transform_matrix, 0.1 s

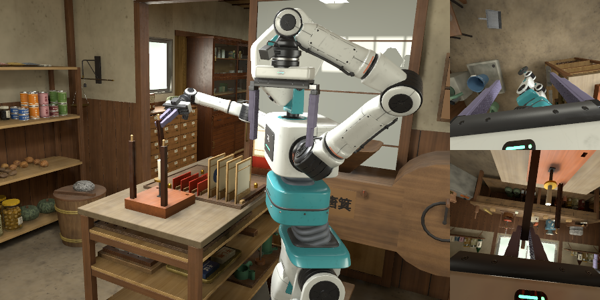R 568 -411 329, 46 78 -42, -86 51 0, 19. L 180 400 432, 0 0 -100, 87 -50 0, 128. Base. Camera 345 1310 604, -4 -97 -22, -100 3 3
right matrix: -0.215 -0.859 0.464 0.568 -0.357 0.512 0.781 -0.411 -0.909 0.002 -0.417 0.329; gripper: 0.019
left matrix: 0.501 0.865 0.000 0.180 0.865 -0.501 -0.004 0.400 -0.004 0.002 -1.000 0.432; gripper: 0.128
base: 0.000 0.000 0.000

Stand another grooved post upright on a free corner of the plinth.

right matrix: -0.153 -0.859 0.488 0.573 -0.253 0.511 0.821 -0.392 -0.955 0.002 -0.296 0.325; gripper: 0.000
left matrix: 0.501 0.865 0.000 0.179 0.865 -0.501 -0.004 0.400 -0.003 0.002 -1.000 0.431
